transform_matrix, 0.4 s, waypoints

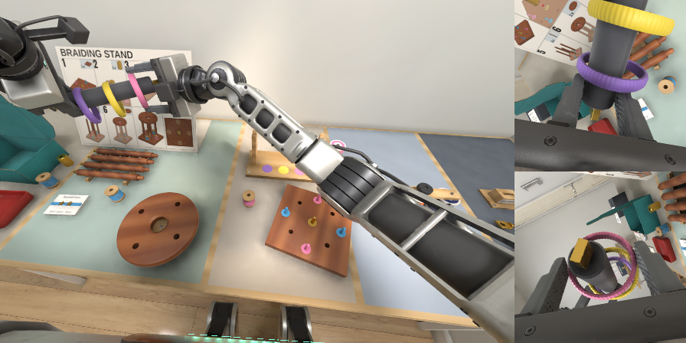R 512 278 251, 21 96 -20, -23 -15 -96, 71. L 438 385 262, 50 34 -80, -67 -44 -60, 33. Base. Head 3 50. Camera 117 4 454, 64 3 -76, 5 -100 0
right matrix: 0.951 -0.228 0.207 0.512 -0.244 -0.148 0.958 0.278 -0.188 -0.962 -0.197 0.251; gripper: 0.071
left matrix: 0.557 -0.665 0.498 0.438 -0.831 -0.442 0.338 0.385 -0.005 -0.602 -0.799 0.262; gripper: 0.033
base: 0.000 0.000 0.000
head: 0.050 0.871

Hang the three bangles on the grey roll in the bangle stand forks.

right matrix: 0.951 -0.228 0.208 0.511 -0.245 -0.149 0.958 0.279 -0.187 -0.962 -0.198 0.246; gripper: 0.105
left matrix: 0.557 -0.664 0.499 0.438 -0.831 -0.443 0.336 0.385 -0.002 -0.602 -0.798 0.263; gripper: 0.000
